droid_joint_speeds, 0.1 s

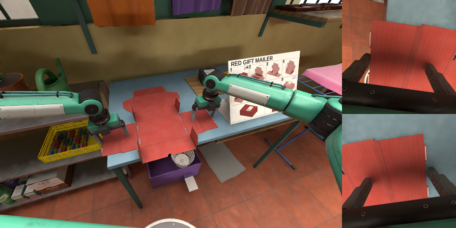R joints 84 31 -89 88 89 -85 36, 638 -122 17, -3 7 -100, 35 -93 -8, 107. L joints 108 62 -122 122 90 -67 80, 480 287 14, 3 -8 -100, 36 -93 9, 105. Torso joints 520. Base. Head 4 44. Camera 136 6 515, 71 5 -70, 7 -100 0

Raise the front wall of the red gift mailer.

[0.00, 0.00, 0.00, 0.02, 0.00, 0.00, 0.02, 0.04, -0.01, -0.02, 0.00, 0.00, 0.00, 0.01, 0.02, 0.05, -0.001, 0.000, 0.000, 0.00, 0.00, 0.00]
